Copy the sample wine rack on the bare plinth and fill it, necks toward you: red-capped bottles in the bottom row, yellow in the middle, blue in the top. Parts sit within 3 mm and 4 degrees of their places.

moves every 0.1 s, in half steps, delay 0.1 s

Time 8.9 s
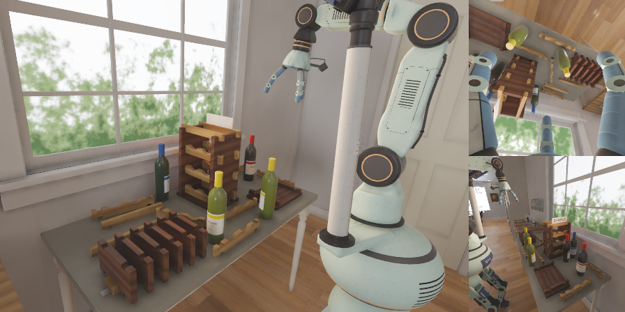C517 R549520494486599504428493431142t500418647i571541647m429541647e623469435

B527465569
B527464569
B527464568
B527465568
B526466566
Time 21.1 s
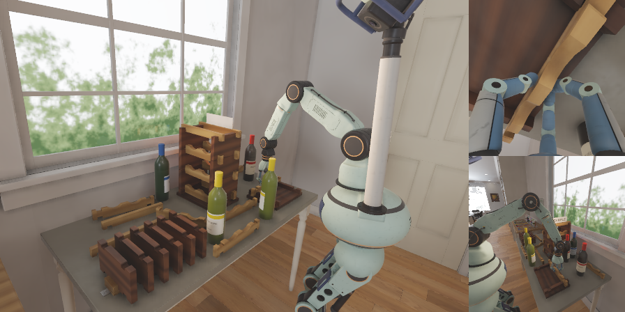C517 R556657604503600496424505565013t500478646i507508641m493508641e578521567

Rt500497500i502501500m498501500
Rt500496500i504502501m496502501
hold
Rt500499500
Rt500501500i506502502m494502502
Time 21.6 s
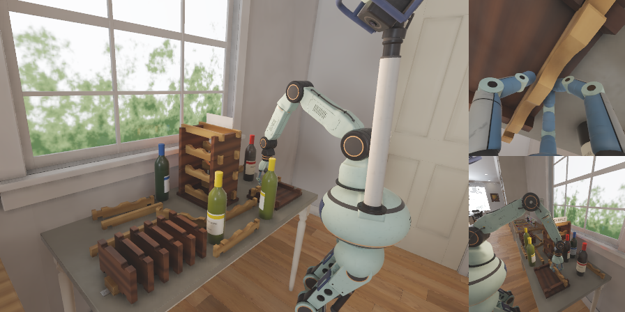C517 R556657604503600496424505565021t500473646i510510642m490510642e578521567

R500498500t500499500i511504503m489504503
R499480503t500495500i514505503m487505503
R499456505i511504503m489504503
R496428512502500499500i507502502
R490406518503498498500i504501501m496501501
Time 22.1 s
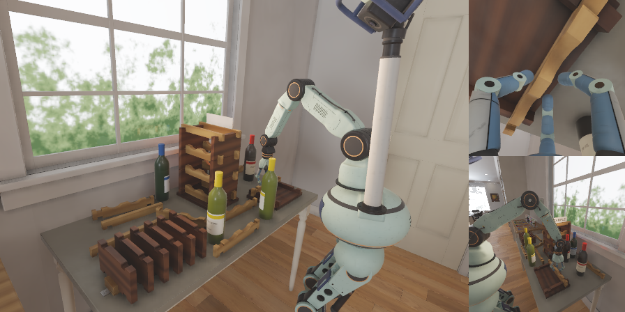C517 R556652605503600496424505565042t500469646i523515645m477515646e580517566

R484396524503498498500
R483394526503498498500
R484392531503496498500
R482392532502496496500
R480394533504498495500
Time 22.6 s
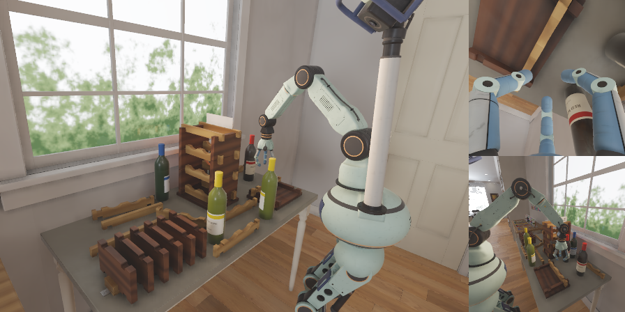C517 R552623611504600500423503564047t500468646i527516646m473516647e585503557

R479396531505498497500
R479396531505498497500
R480392533505498497500
R482402532502500496500
R483410529502500496500
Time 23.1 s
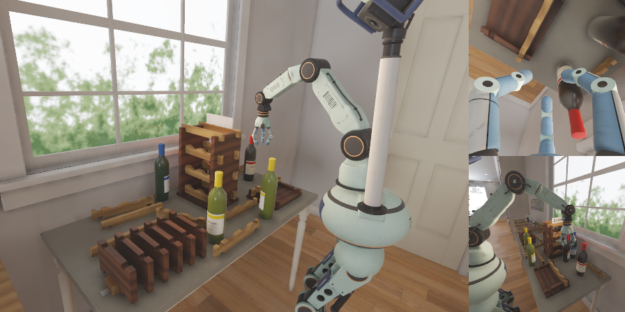C517 R547593620507600505422503562047t500468646i527516646m473516647e588496552

R487434522503500498500
R492456514
R495478508502500499500
hold
hold
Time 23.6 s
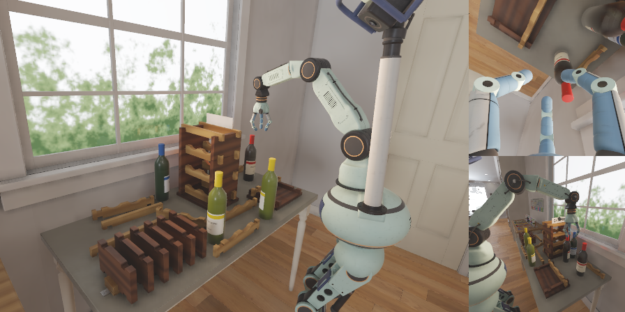C517 R544577625509599507422503562047t500468646i527516646m473516647e588496552

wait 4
R502502499
hold
hold
hold
B506498500
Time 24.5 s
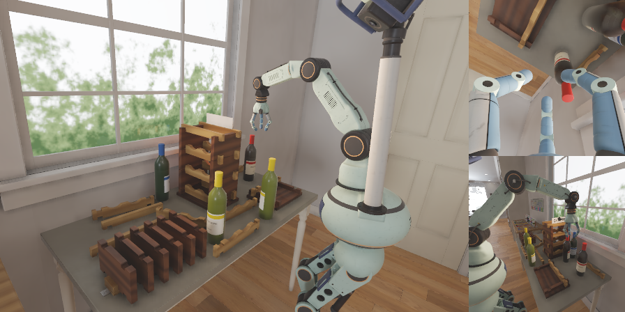C517 R544577625509599507422503562047t500468646i527516646m473516647e588496552

B519495500
B533492500
R491506508 B545489500
B553486500
B555485500
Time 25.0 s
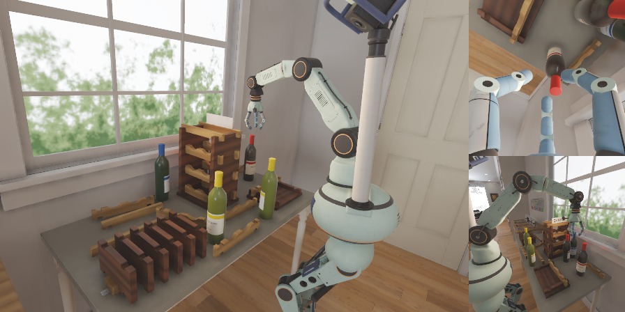C517 R535577634509599507422502562047t500468646i527516646m473516647e578496560

B551486500
B544489500
B533492500
B518496500
hold
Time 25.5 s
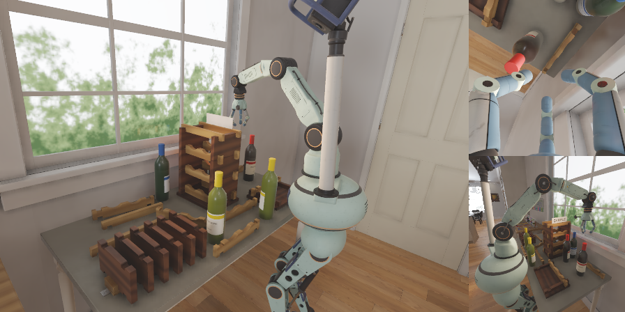C517 R513578652509599507422503562047t500468646i527516646m473516647e557496578

hold
hold
hold
hold
hold
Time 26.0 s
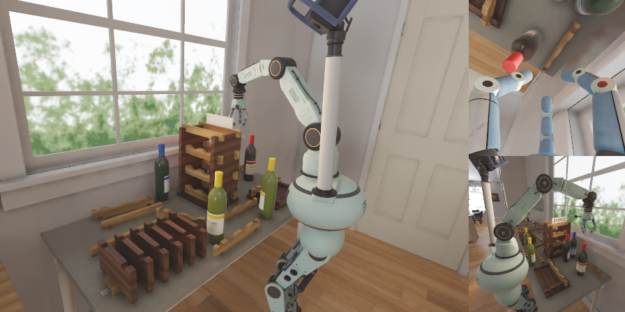C517 R513577652509599507422502562047t500468646i527516646m473516647e557496579

hold
R495524508502500499500
R490554518503500498500
R486582527505500497500
R484596531505500497500
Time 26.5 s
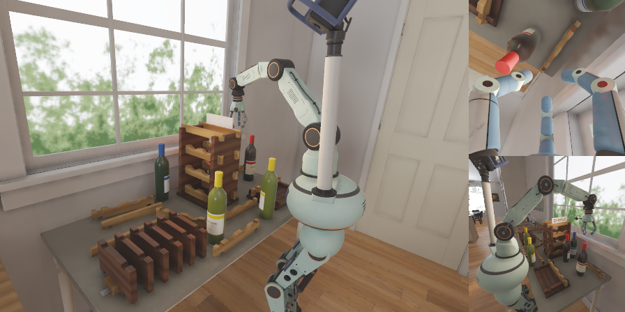C517 R512583654510599508422503562047t500468646i527516646m473516647e555499581

R483606534506500499500
R485610533506500499500
R488610531506502499500
R493612530506502499500
R496614528506502499500
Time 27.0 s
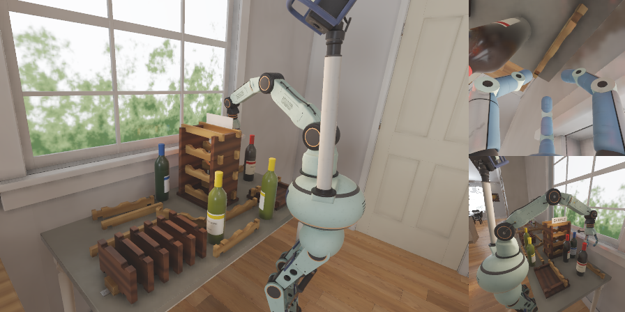C517 R508612663513598512422502563047t500468646i527516646m473516647e547516591

R497612525504502500500
R499608522504502500500
R500596516504504500500
R499570510
R500544504503500501500
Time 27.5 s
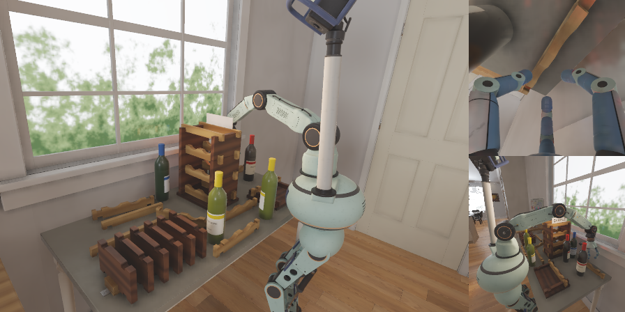C517 R507641670515598515424501565047t500468646i527516646m473516647e542537599

R501522502
hold
hold
hold
hold
R502522499500502500500
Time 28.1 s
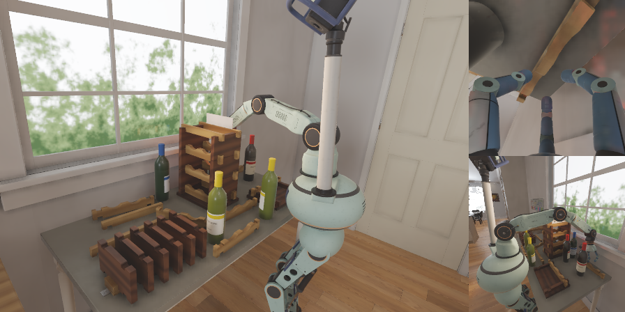C517 R507647671514598516424500565047t500468646i527516646m473516647e542542600

R502544499
R502552499
R500548500t500504500i496498500m504498500
R500544500
R500536500t500504500i496498500m504498500
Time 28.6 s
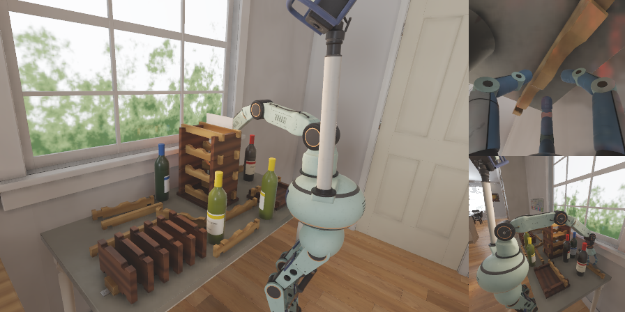C517 R508658670515598516425500566046t500469646i527515646m473515647e541549601

R500520500t500501500m502499499
Rt500507498i491494496m510494496
Rt500502500i497498499m504498499
Rt500506498i492495497m508495497
R500500500t500511496i487493494m512493494
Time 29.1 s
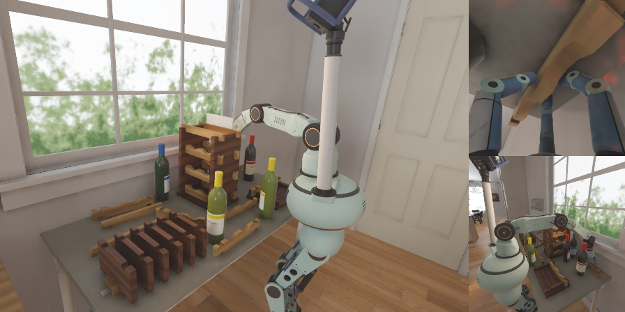C517 R508662670514598516425500566029t500476645i518511644m482510644e541553601

Rt500516493i481489489m519489489
Rt500515493i486490492m514490492
Rt500518492i491490495m510490495
Ri491491494m509490494
hold
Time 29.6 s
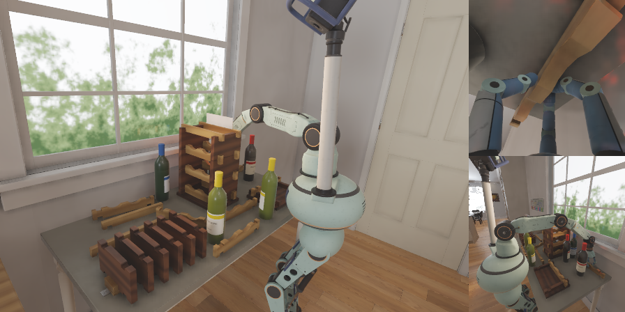C517 R508663670514598516425500566013t500477645i507508641m493508641e541553601

R500494500500502500500i491490493
R500470500501502502500
R501438497501504502500
R501406495502510503500
R500386493502518508500
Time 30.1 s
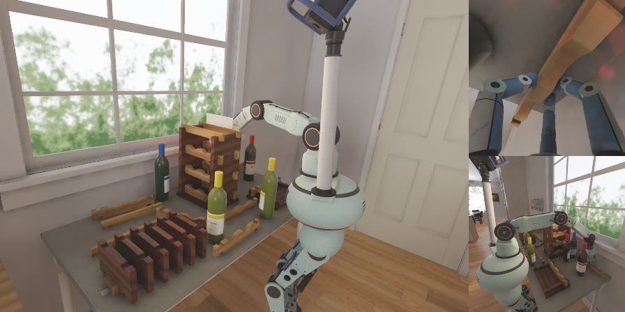C517 R508656670514598517426499567013t500478645i507508641m494508641e541547601

R501376490503522510500
R503374489503524510500
R500376488502526511500
R500378488502526511500
R504374488502526511500t500517493i491489493m509489493
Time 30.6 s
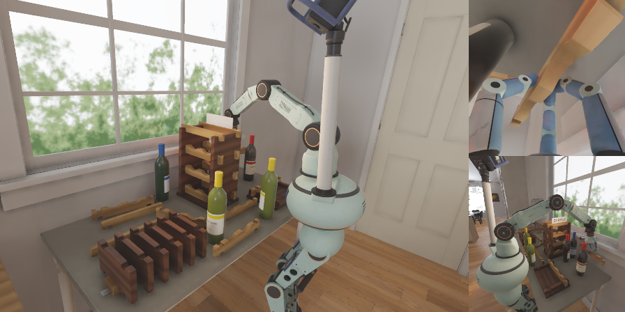C517 R508623668508598518442490581013t500478645i507508641m494508641e546520594

R506372487502528511500
R510376485500528512500
R516378481498526513500
R534386475497526511500
R549396466497528511500
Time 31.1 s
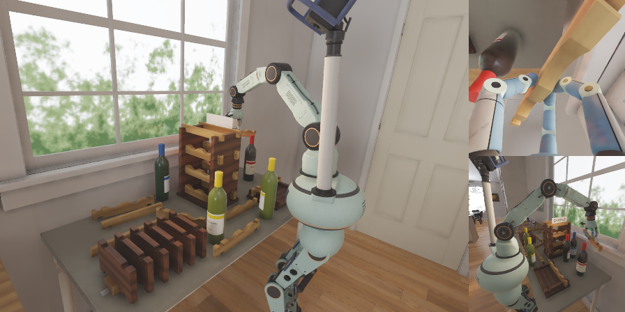C517 R510588663501598518466483592013t500478646i507508641m494508641e555500583

R571422455496530512500
R594450446496532512500m508488492
R605478441496534512500
R608498439493534511500
R606518439491534512500
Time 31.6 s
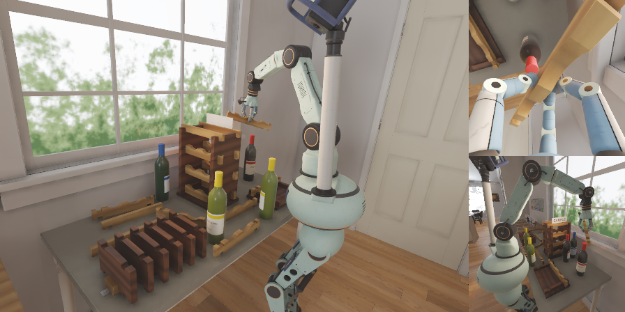C517 R531570650494598516496483599013t500477646i506508641m494508641e571481566

R604532440493538511500
R605542441492540510500
R599548443490542511500
R592560444488548512500
R583570448487554510500
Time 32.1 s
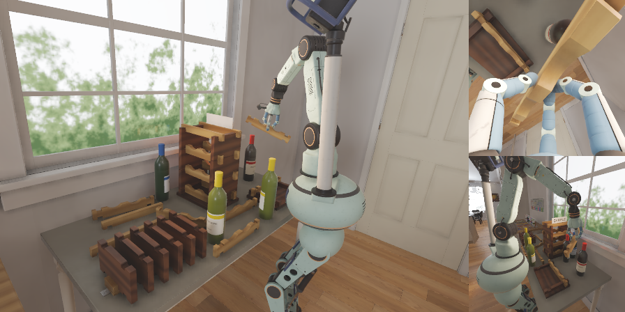C517 R560580634487598513533492594013t500477646i506508641m494508641e583474553

R561578454485560509500t500518491i492489493
R540582462484564508500
R524580469483564506500
R515578475480564505500
R511572479480562505500
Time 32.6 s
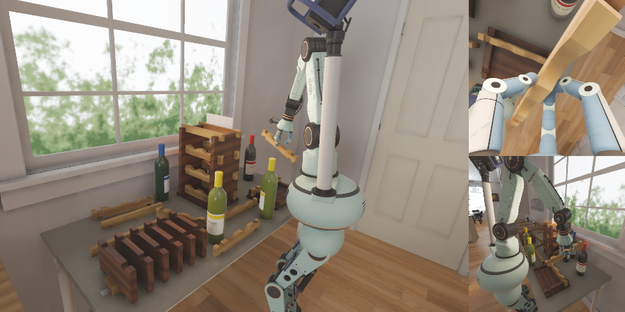C517 R574601622484598507579509560013t500477646i506508641m494508641e586475560

R508564481483556503500
R505544485488542500500
R504528491491526501500
R501514495496512500500i493488492m507487492
Ri491491493m509490493
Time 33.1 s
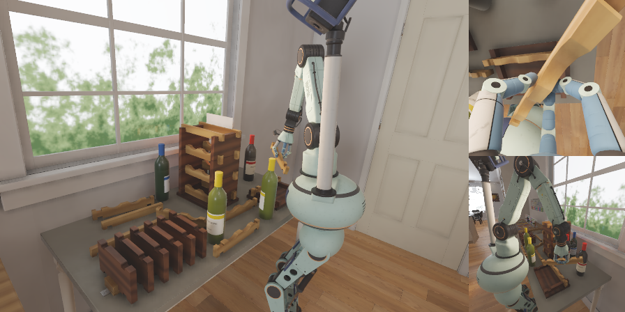C517 R576617617482598500597517517013t500477646i506508641m494508641e586481572

hold
hold
R500498500500500500500
B499501500
B497504500
B492511500
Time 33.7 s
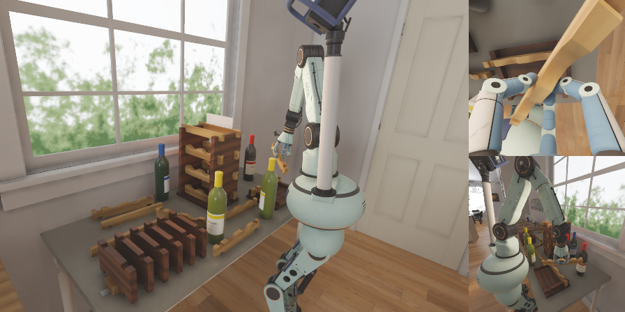C517 R576617617483598500597517516013t500478646i506508641m494508641e586481572

B487519500
B483526500
B480529501
B479530501
B480529500
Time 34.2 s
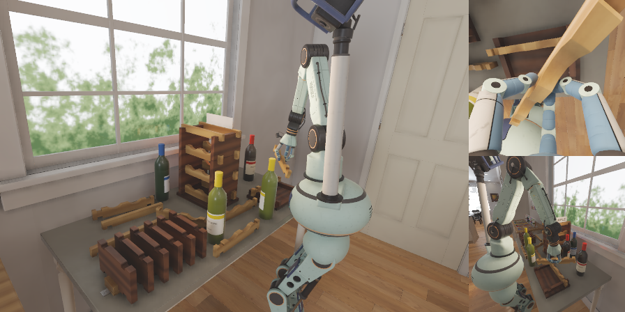C517 R578617604483598500597517516013t500478646i506508641m494508641e587481559

B483526500
B487520500
B492512500
hold
R500502504
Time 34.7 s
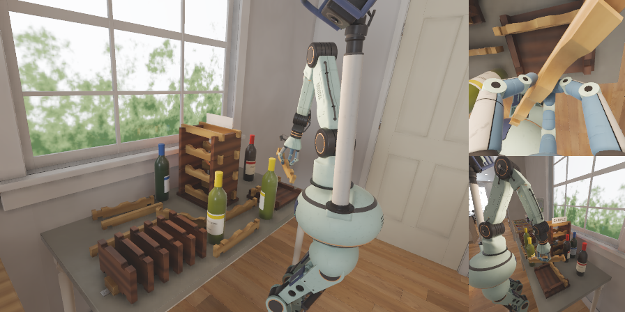C517 R580617588483598500597517516013t500478646i506508641m494508641e589481544

hold
hold
hold
hold
hold
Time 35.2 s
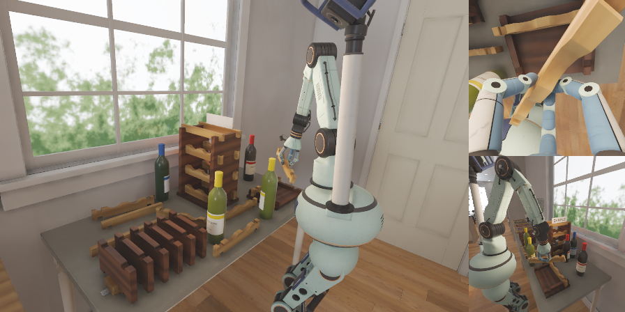C517 R580617589483598500597517516013t500478646i506508641m494508641e589481544

R500502500500502500500
R502516496496516500500
R504534491488530500500
R506550487484546500500
R509564483483558499500
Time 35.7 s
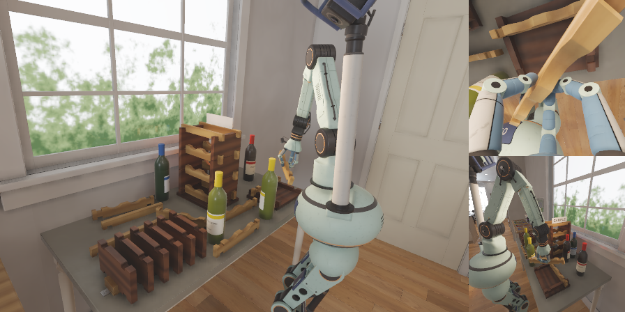C517 R580621588483598498598518504013t500478646i506508641m494508641e589483548

R509570480482562497500
R509572480479564496500
R509572483479562496500
R508568486484554496500
R505554490491534496500
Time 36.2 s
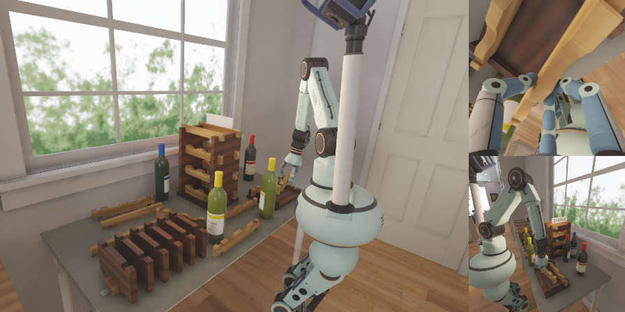C517 R583640583481598489583510446013t500478646i506508641m494508641e590496564

R501536495496516498500
R501518497500506500500
R500504500500502500500
hold
hold
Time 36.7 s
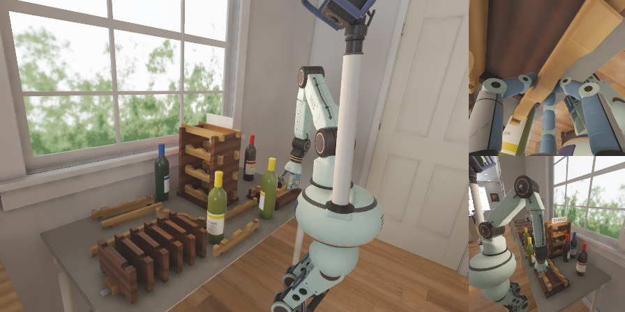C517 R583649582481597488573506432013t500478646i506508641m494508641e590504571

R500500500
R501504502500498500500
R499508503498498501500
R499510503498498501500
R499510503
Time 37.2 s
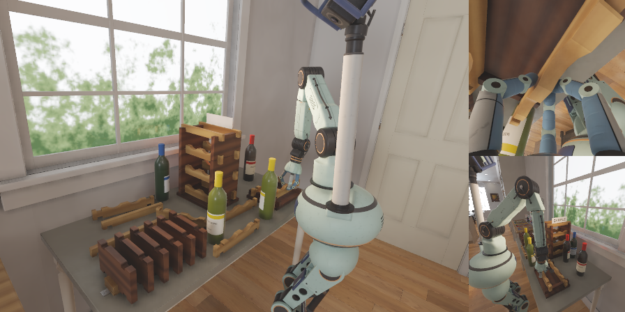C517 R583650582481597487573506432013t500478646i506508641m494508641e590505572

R501510502
R500510500
R500510500
R500510500
R500510500
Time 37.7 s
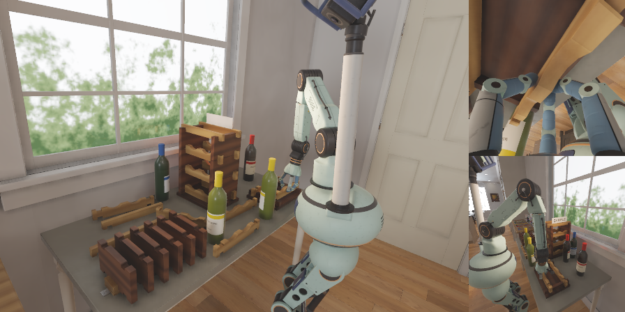C517 R583653582481597487574505433013t500478646i506508641m494508641e590507574

R500510500
R501510502
R499510503
R499510503
hold
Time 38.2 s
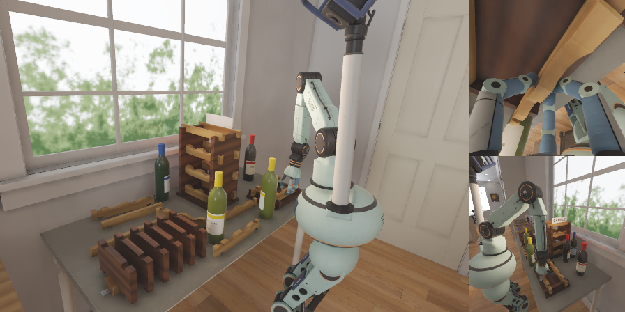C517 R583656583481597487574505433013t500478645i506508641m494508641e590510576

hold
R500502500t500517492i491491493m509491492
Rt500512495i497494497m504494496
Rt500502499i508501502m493501502
Rt500496501i516506505m485505505
R500502500t500495501i517506505m483506505
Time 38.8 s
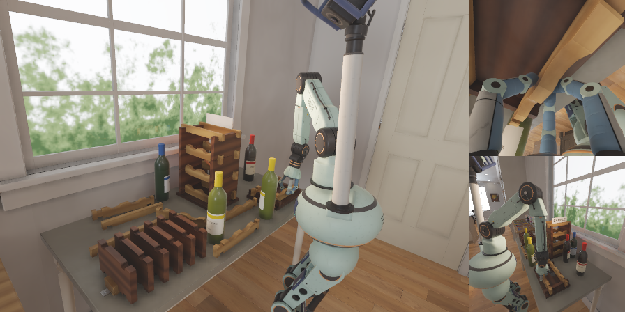C517 R583657583481597487574506433017t500477645i509510642m491510642e590511576

Rt500495501i515504504m484504504
R500496500t500494501i509503502m490503502
R500472500500496500500t500495500
R497444499500490500500m498501500
R492416498500470500500
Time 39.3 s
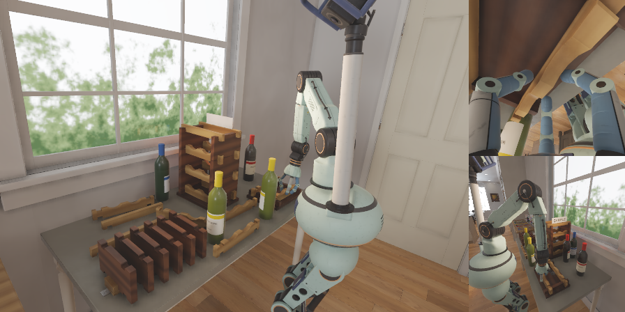C517 R583653583481597487575506434046t500469647i527516647m473515647e590509575

R486400492501448497500
R479396485502436496500
R470400478501432497500
R459402471501430497500
R453408465502432499500
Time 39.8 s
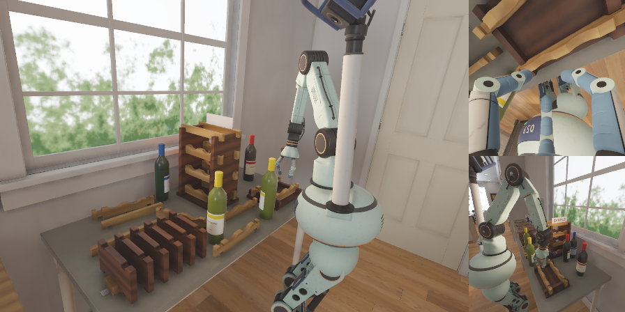C517 R578626579492598482598505482048t500468646i527516647m472516647e585488554

R448412461502432499500
R442416458500430500500
R438422456500430500500
R435424450501430502500
R431430448501430502500
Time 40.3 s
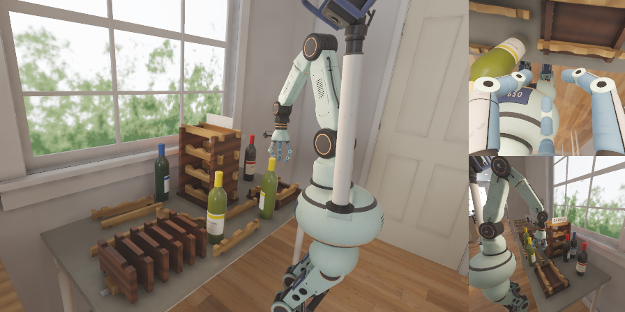C517 R563603567505599484589503545048t500468646i527516647m472516647e581475528

R429434445501430502500
R425442442499430503500
R420448441499430503500
R416460438499432503500
R414468435499430505500
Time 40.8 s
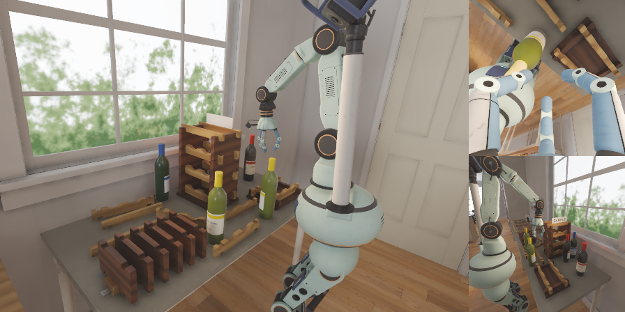C517 R543586552512599493542502591048t500468646i527516647m472516647e585471511

R413478433499430505500
R413486433498432504500
R412496432498432504500
R410504433498430504500
R410512433496430505500
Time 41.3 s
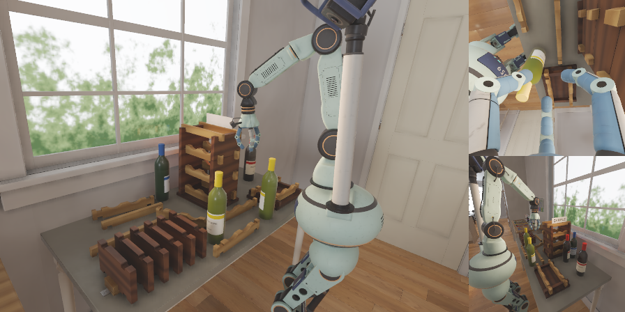C517 R520582534512599501478501598048t500468646i527516647m472516647e581471508

R412518432496430505500
R414524431496430505500
R415528432496430505500
R413530433496430505500
R415532432496430505500
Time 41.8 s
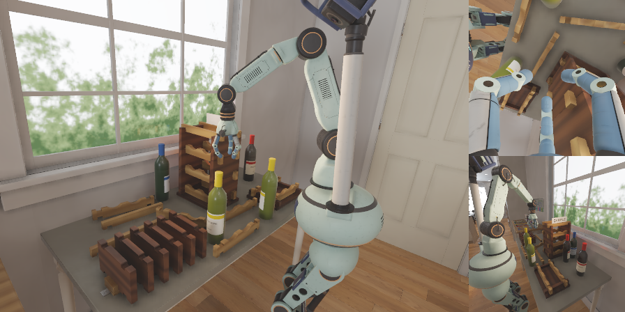C517 R496587516507600506423502563048t500468646i527516647m472516647e565476507

R418534430495430503500
R420536429495430503500
R425540426495430503500
R430544426495430503500
R436552422494430501500
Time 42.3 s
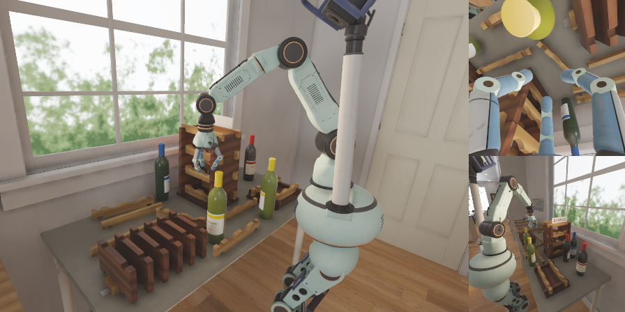C517 R474597497502600505400501503048t500468646i527516647m472516647e547485501

R445558421494430501500
R460564419494430501500
R475572419496430500500
R486580427496436500500
R490582436496444500500
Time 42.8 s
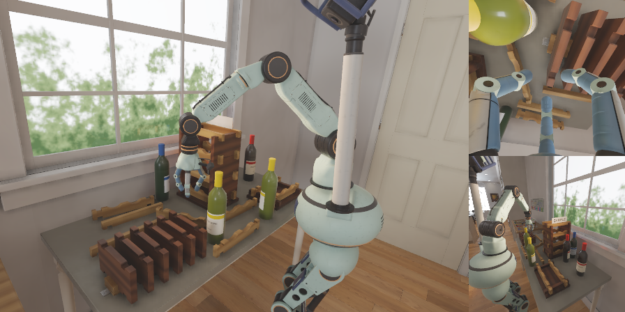C517 R463614476500600502419501441048t500468646i527516647m472516647e532499491

R493570457497464502500
R498552480498486501500
R501528495
hold
R502502499
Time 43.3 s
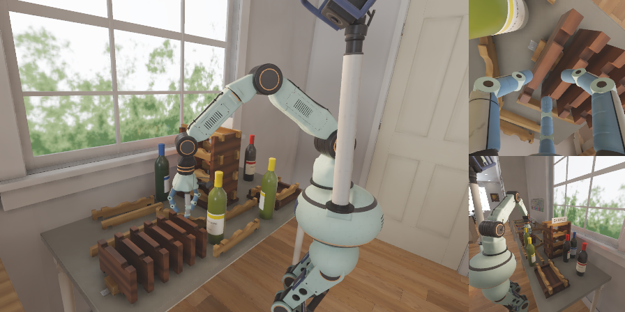C517 R462628468500600500434500425048t500468646i527516647m472516647e525509486

hold
R500504500500498500500
R500520500
R500540500
R500548500
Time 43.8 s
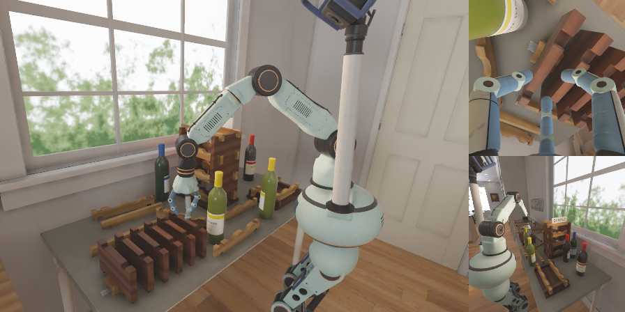C517 R462631468500600500435500424048t500468646i527516647m472516647e524510486

R502548499t500504500i495497499m505497499
R500542500
R500534500t500504500m504498500
R500520500t500502499i496498499m504498499
R500506500t500508497i490494496m510494496
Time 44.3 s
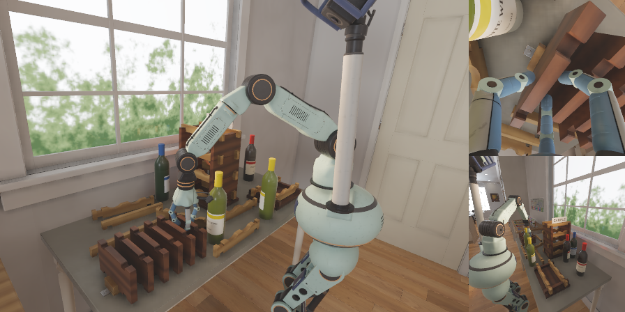C517 R462643468500600500435500424038t500473646i523513646m477513646e520517485

Rt500502499i497498499m503498499
Rt500505499i494496498m506497498
Rt500511496i488493494m513493494
Rt500517493i482489489m519489489
Ri485490491m514490491
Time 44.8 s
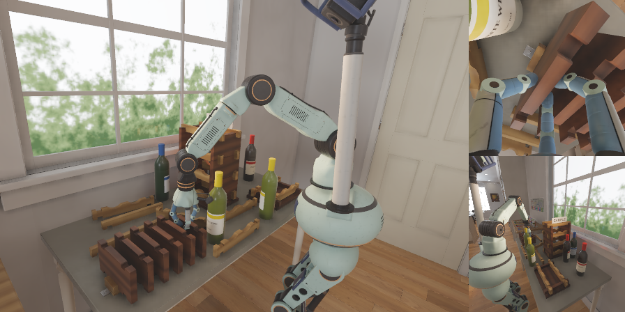C517 R462643468500600500435500424019t500477645i512509642m488509642e520518485

Rt500519492i491490494m509490494
Ri495490496m505490496
Rt500519491i496489496m505489496
R500496500t500519491i496488496m505488495
R500472500
R500440500500502500500i496487495m504487495
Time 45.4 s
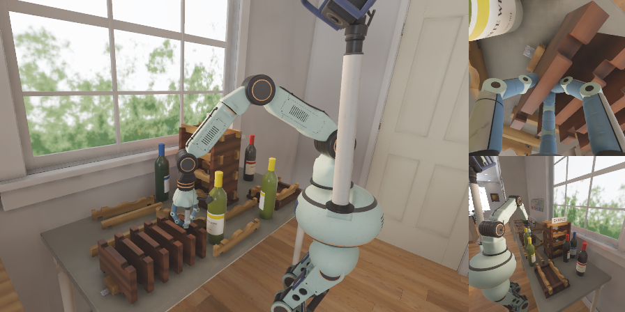C517 R462643468500600500435500424014t500478645i507508641m493508641e520517484

R500408504500508500500
R502388511500516500500
R506380513500524500500i497487495m503487495
R509376515500530500500
R516378518500534500500i498487496m502487496
